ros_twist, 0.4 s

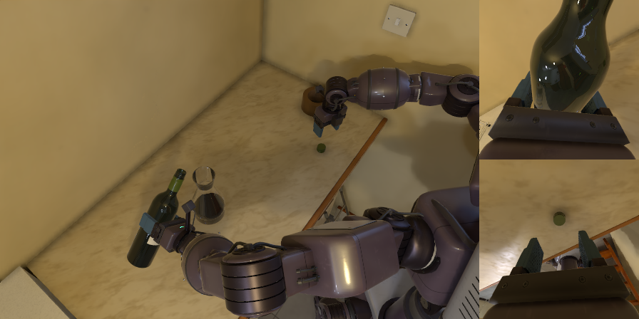R 620 200 121, 0 0 -100, 35 -94 0, 62. L 313 777 177, 72 69 -7, 46 -56 -69, 72. Camera -176 596 1063, 60 -7 -80, -13 -99 -1

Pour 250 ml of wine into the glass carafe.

right_twist: {linear: {x: 0.000, y: 0.000, z: 0.000}, angular: {x: 0.00, y: 0.00, z: 0.00}}
right_gripper: {position: 0.062}
left_twist: {linear: {x: -0.004, y: 0.003, z: 0.002}, angular: {x: -0.49, y: -0.46, z: 0.12}}
left_gripper: {position: 0.062}
